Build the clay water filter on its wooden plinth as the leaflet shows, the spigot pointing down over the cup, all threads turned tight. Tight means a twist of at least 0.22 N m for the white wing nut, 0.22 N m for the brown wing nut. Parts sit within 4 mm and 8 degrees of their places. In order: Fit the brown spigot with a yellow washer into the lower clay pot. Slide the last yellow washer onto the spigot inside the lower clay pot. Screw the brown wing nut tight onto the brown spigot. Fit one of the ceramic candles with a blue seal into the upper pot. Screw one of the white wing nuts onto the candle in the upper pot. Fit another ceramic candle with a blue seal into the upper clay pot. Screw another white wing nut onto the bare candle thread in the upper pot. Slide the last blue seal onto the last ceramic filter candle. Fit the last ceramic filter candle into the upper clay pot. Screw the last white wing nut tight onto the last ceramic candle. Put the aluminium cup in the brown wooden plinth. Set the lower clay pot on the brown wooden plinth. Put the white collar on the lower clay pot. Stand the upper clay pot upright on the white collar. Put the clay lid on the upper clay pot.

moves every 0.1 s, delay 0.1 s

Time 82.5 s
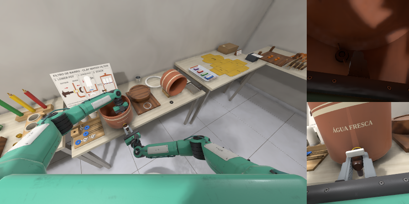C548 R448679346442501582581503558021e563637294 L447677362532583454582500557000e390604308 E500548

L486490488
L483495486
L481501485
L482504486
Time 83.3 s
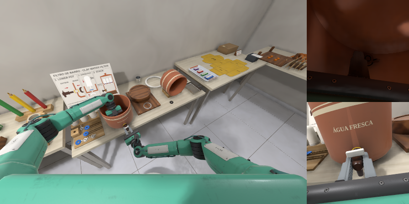C548 R448679346442501581581502558021e563637295 L435678353533583455582500558000e378604299 E500548

L502510507
L498503511
L505492517e515495515
L518485520e520493520
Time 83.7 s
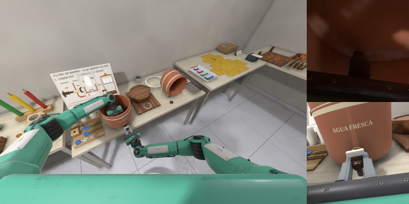C548 R448679346442501582581503558021e563637294 L435681357532583454582500558000e382605301 E500548

L526487518
L527494512
L521498501
L513499491
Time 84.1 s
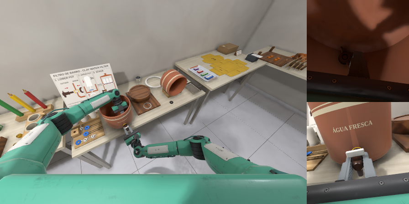C548 R448679346442501581581503558021e562637294 L445677364532583454582500557000e389604308 E500548

L502495488
L493489489
L486490489
L483495487
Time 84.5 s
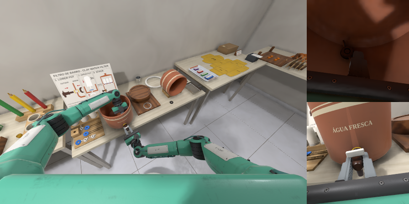C548 R448679346442501582582503558021e563637294 L445675359532583454582500557000e386604306 E500548

L481500485
L481504486
L484508488
L488512490
